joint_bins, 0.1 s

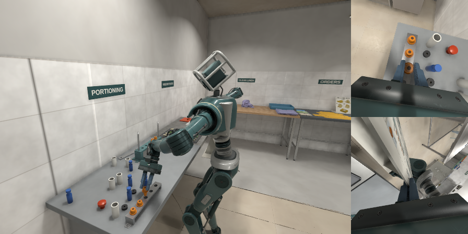R joints 58 121 -87 119 -51 92 -92, 108 -409 187, -40 61 -68, -87 -1 50, 2. L joints 62 90 -94 131 43 -92 -41, 270 480 94, 0 58 -82, 100 -1 0, 23. Torso joints 428. Base. Camera -145 1074 638, 38 -89 -25, -92 -39 1

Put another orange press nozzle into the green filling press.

128 128 128 128 128 128 128 1 131 122 133 132 129 122 122 43 128 128 128 128
